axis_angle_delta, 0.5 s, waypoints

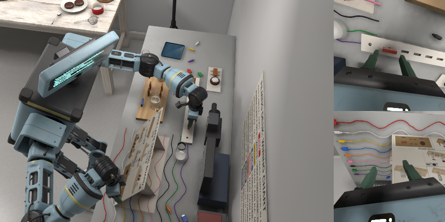R 390 -365 236, 13 2 -99, -25 97 -1, 72. L 640 137 90, -9 0 -100, 0 100 0, 57. Base. Camera 629 -853 1492, -7 59 -80, 99 15 2

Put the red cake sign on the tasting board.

right position: 0.0 0.0 0.0
left position: -0.3 0.1 -3.0; rotation: 0.11 -0.25 0.96 0.5
base: 0.0 0.0 0.0
